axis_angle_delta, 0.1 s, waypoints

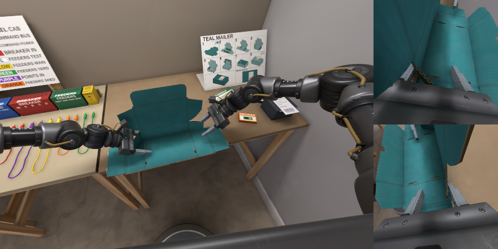R 558 -130 48, -10 69 -71, 99 15 0, 60. L 520 128 20, 14 -79 -60, -99 -14 -5, 78. Base. Camera 125 -8 612, 63 -7 -77, -11 -99 0

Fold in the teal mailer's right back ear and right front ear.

right position: -3.1 1.9 -0.1; rotation: -0.22 0.07 -0.97 0.8; gripper: 6.0
left position: -0.1 0.2 -0.9; rotation: 0.77 -0.58 0.26 1.4; gripper: 7.8
base: 0.0 0.0 0.0
